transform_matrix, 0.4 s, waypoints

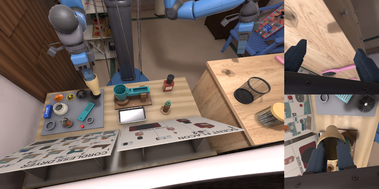R 485 -128 1031, 27 5 -96, -94 -20 -27, 23. L 359 619 1045, 24 35 -90, -79 62 3, 94. Base. Camera 842 52 1461, -51 6 -86, 11 99 1
right matrix: 0.203 -0.942 0.267 0.485 -0.979 -0.196 0.053 -0.128 0.002 -0.272 -0.962 1.031; gripper: 0.023
left matrix: -0.567 -0.787 0.243 0.359 -0.705 0.616 0.351 0.619 -0.426 0.027 -0.904 1.045; gripper: 0.094
base: 0.000 0.000 0.000

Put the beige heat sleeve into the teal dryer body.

right matrix: 0.099 -0.982 0.158 0.467 -0.993 -0.088 0.075 -0.038 -0.060 -0.165 -0.985 1.024; gripper: 0.025
